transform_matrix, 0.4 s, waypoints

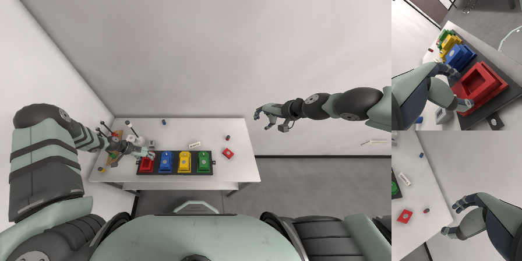R 451 -271 1131, 0 0 -100, 91 42 0, 43, tips 13 11 104, 20 67 106, 6 67 105, -8 34 55. L 405 279 856, 2 -2 -100, -8 100 -2, 55, tips 13 -5 104, 20 -73 105, 6 -73 106, -8 -36 47. Base. Head 0 56. Camera 126 0 1556, 56 0 -83, 0 -100 0
right matrix: -0.418 0.909 0.000 0.451 0.909 0.418 0.004 -0.271 0.004 0.002 -1.000 1.131; gripper: 0.043; thumb: 0.013 0.011 0.104; index: 0.020 0.067 0.106; middle: 0.006 0.067 0.105; ring: -0.008 0.034 0.055
left matrix: -0.997 -0.081 0.015 0.405 -0.081 0.996 -0.023 0.279 -0.013 -0.025 -1.000 0.856; gripper: 0.055; thumb: 0.013 -0.005 0.104; index: 0.020 -0.073 0.105; middle: 0.006 -0.073 0.106; ring: -0.008 -0.036 0.047
base: 0.000 0.000 0.000
head: -0.002 0.977

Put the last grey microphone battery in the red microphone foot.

right matrix: -0.417 0.909 0.001 0.450 0.909 0.417 0.005 -0.271 0.004 0.003 -1.000 1.131; gripper: 0.044; ring: -0.008 0.034 0.056
left matrix: -0.782 -0.623 0.013 0.444 -0.624 0.782 -0.006 0.278 -0.006 -0.012 -1.000 0.881; gripper: 0.069; thumb: 0.013 0.001 0.104; index: 0.020 -0.080 0.105; middle: 0.006 -0.080 0.106; ring: -0.008 -0.034 0.053
